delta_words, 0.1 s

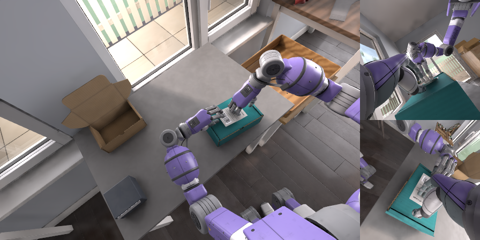R 173 700 382, 13 99 8, -87 15 -47, 45, tips 15 17 125, 21 75 125, 4 77 125, -13 77 121. L 64 688 338, 72 57 39, -50 82 -27, 21, tips 15 -29 124, 21 -64 125, 4 -65 125, -12 -65 122. Base. Camera 795, -13 89 44, 99 14 0

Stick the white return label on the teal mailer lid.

R left 6 down 5 near 3 tipright 2 close 1t500500500i500501500m500498501r500500500 L left 11 up 4 near 5 open 18t500510500i500489500m500489500r500489500
